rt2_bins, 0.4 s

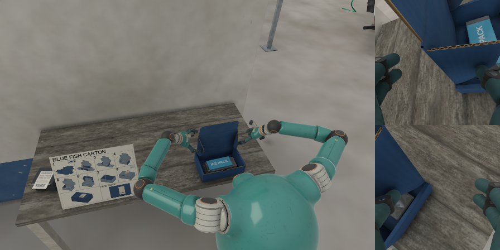R 511 -227 168, 53 31 -79, 51 -86 1, 99, tips 0 -60 145, 12 57 147, -12 57 147. L 556 71 194, 18 -79 -59, -90 11 -42, 100, tips 0 60 145, 12 -57 146, -12 -57 147. Base. Camera -324 463 1236, 68 -26 -69, -34 -94 2

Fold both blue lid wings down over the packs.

0 128 128 128 128 128 128 49 128 128 128 128 128 128 128 128 128 119 117 137 126 78 61 56 128 127 128 128 128 128 128 128 128 128 128 128
